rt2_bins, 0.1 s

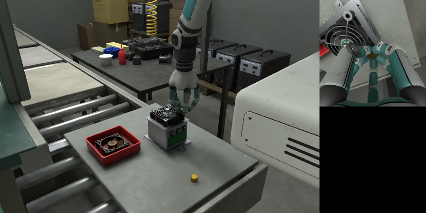R 589 -175 142, 0 0 -100, -100 1 0, 15, tips 0 -15 146, 14 -7 146, 8 14 145, -8 14 147, -14 -4 146. Base. Camera 28 452 566, 66 -60 -44, -68 -73 -1

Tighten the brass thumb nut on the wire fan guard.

0 128 128 128 128 128 128 254 128 128 128 128 128 128 128 128 128 128 128 128 128 128 128 128 128 128
